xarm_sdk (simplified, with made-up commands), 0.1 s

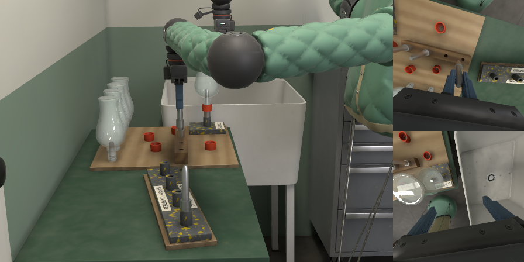R 525 -439 281, 0 0 -100, 0 -100 0, 110. L 687 -38 184, 0 0 -100, 1 100 0, 15. Base. Camera 707 1568 553, -4 -96 -27, -100 5 -1
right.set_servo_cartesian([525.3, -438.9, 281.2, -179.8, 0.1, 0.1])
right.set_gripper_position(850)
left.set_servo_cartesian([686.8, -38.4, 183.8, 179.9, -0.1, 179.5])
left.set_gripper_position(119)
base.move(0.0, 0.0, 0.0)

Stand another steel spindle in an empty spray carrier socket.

right.set_servo_cartesian([525.3, -438.1, 281.6, -179.8, 0.1, 0.1])
left.set_servo_cartesian([689.0, 16.1, 192.5, 179.9, -0.1, 179.5])
left.set_gripper_position(3)
base.move(0.0, -0.1, 0.0)
